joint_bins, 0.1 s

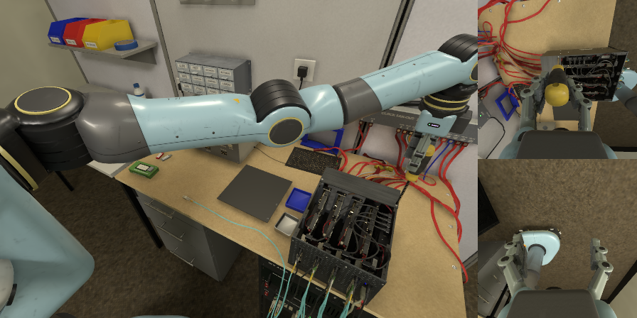R joints 29 0 84 0 -114 0, 506 -242 804, -5 0 -100, 0 -100 0, 104. L joints 79 41 26 9 -102 -45, 547 669 1044, 6 5 -100, -13 -99 -6, 31. Torso joints 441. Camera 423 132 1419, -42 63 -65, 86 51 -6

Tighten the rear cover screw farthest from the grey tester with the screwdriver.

128 128 128 128 128 128 255 128 128 128 128 128 128 0 128
